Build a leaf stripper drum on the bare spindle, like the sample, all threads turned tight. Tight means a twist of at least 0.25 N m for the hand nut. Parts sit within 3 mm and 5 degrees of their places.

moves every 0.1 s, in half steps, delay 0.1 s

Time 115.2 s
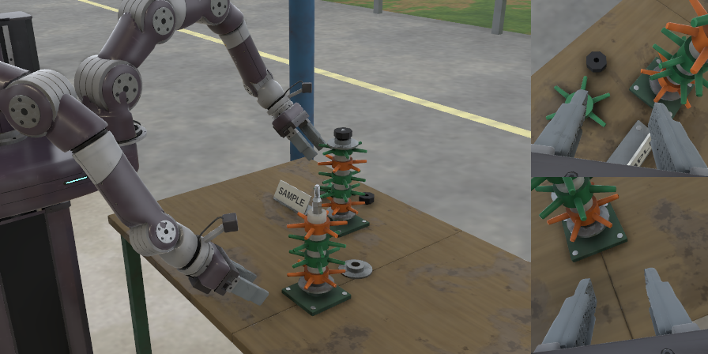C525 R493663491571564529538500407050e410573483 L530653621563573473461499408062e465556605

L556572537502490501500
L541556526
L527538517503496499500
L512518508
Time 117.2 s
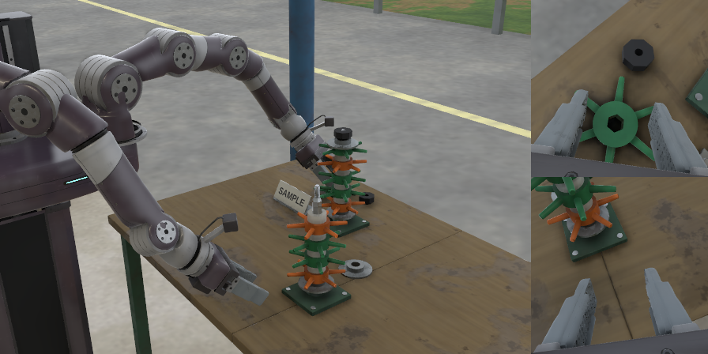C525 R493663491571565529538500407050e410573483 L543679629562574475463500407062e473587609

L498510499
hold
hold
L498498499500500500460
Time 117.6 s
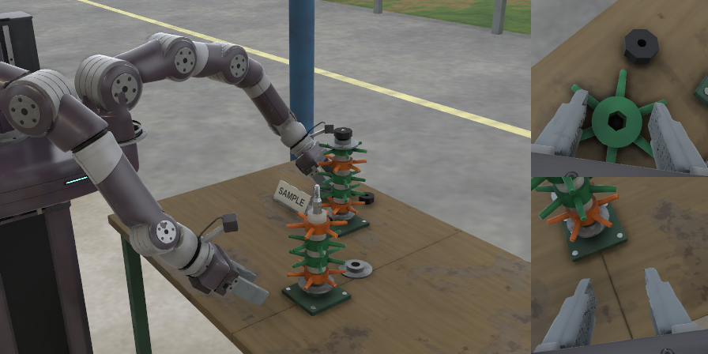C525 R493663491571564529538500407050e410573483 L543682630562574475463500407062e473589609

L498498499500500500460
L496496498500500500460
L496496498500500500490
L498494499500500500490
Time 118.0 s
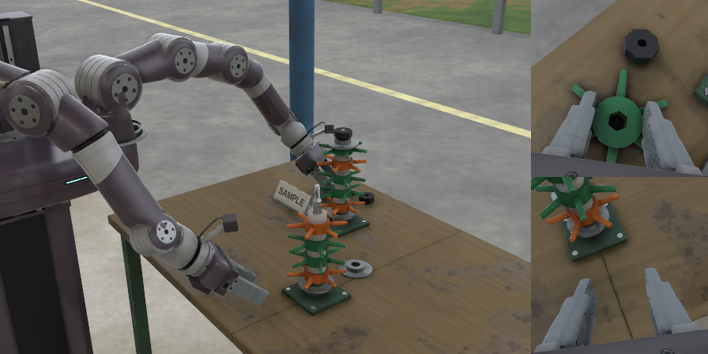C525 R493663491571564529538500407050e410573483 L543682630562574475463500407047e473589609

L498476499500500500490
L496452498502502501500
L492426494503506503500
L485408489503512508500
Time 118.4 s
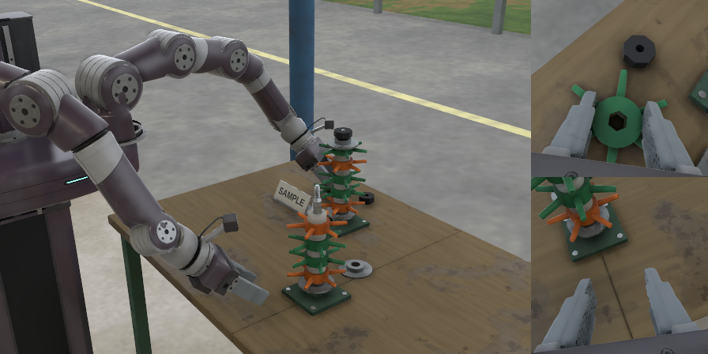C525 R494663491571565529538500407050e410573483 L543677630562575475463500407047e473584609

L478400485505518513500
L474396481507520514500
L467396476507520514500
L461398471507522514500
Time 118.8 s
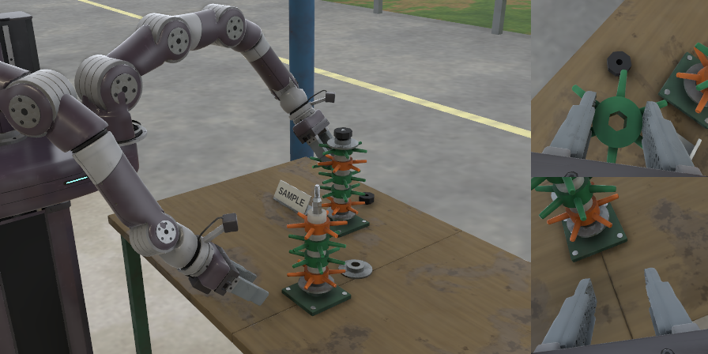C525 R493663491571565529538500407050e410573483 L539655626552580472452501412047e471559605

L455400464507522514500
L453404458506522511500
L451410453506522511500
L449416448506522511500
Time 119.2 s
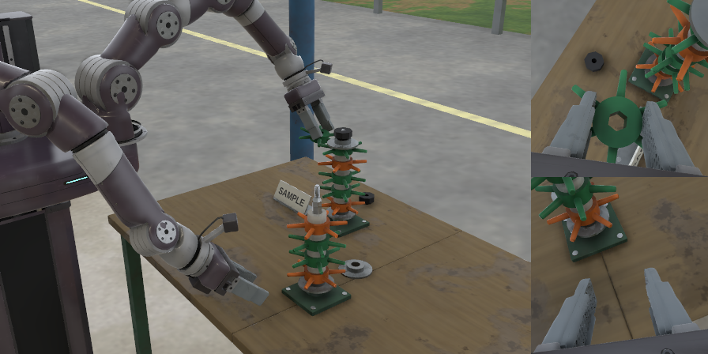C525 R493663491571564529538500407050e410573483 L531637620543585470441501419047e467544599

L446420440505520509500
L445424433504522506500
L447430425502522505500
L449438419502522505500
